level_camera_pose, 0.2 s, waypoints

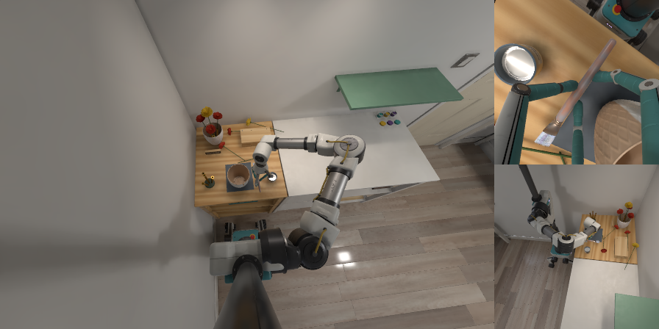R 73 988 346, 1 99 -13, -99 -1 -15, 30, tips 0 -4 199, 26 16 199, -25 17 201. Base. Camera 1855, 0 91 42, 100 0 0
R518747336501599487401499485030t500500500i500500500m500500500 B500500500

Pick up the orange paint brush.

R526732329503591458401497487034t500519492i499485498m498488499
